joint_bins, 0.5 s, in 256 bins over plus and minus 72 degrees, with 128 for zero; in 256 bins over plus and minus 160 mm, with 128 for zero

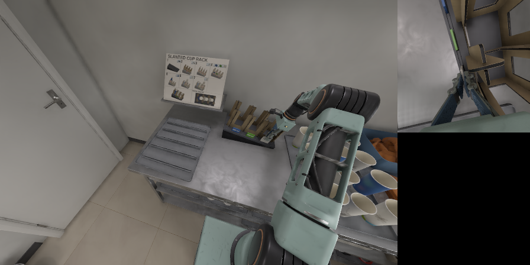R joints 15 56 1 67 13 61 -112, 639 -95 947, 0 21 -98, 100 1 0, 5. Torso joints 434. Base. Head 17 47. Camera -4 158 1570, 65 20 -73, 29 -96 0

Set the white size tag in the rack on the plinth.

128 130 128 128 128 125 128 0 128 128 128 128 128 128
